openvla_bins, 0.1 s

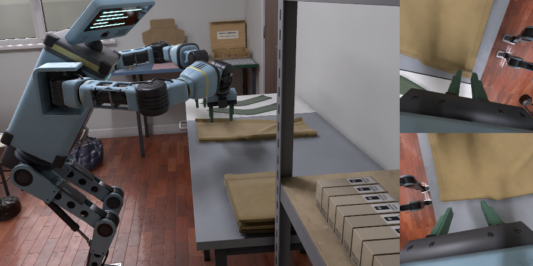R 84 -58 1532, 4 79 61, 99 -10 6, 65. L 5 -128 1766, 6 94 33, -100 8 -4, 23. Base. Camera 570, -5 -94 -34

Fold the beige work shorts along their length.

122 130 134 124 130 129 157 127 130 128 128 128 128 66 128 128 128
